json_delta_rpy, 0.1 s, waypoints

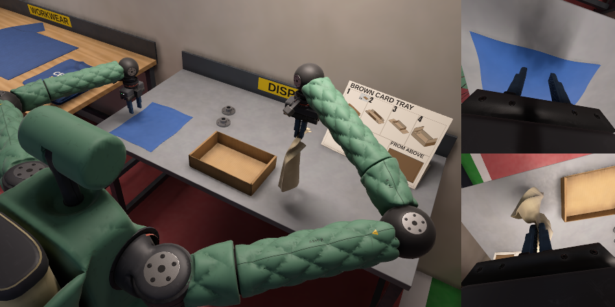R 724 -250 304, 0 0 -100, -5 100 0, 6. L 762 578 65, -1 0 -100, 100 5 -1, 45. Base. Camera -215 -585 1054, 64 41 -65, 55 -83 2

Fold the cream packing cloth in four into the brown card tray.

{"right": {"position": {"x": 7.9, "y": 80.2, "z": 6.9}, "rotation": {"roll": 0.0, "pitch": 0.0, "yaw": -0.1}, "grip": 0.06}, "left": {"position": {"x": -0.6, "y": -0.7, "z": 0.4}, "rotation": {"roll": 0.1, "pitch": 0.0, "yaw": 0.0}}, "base": {"forward": 0.2, "left": 0.1, "turn_left": 0.0}}
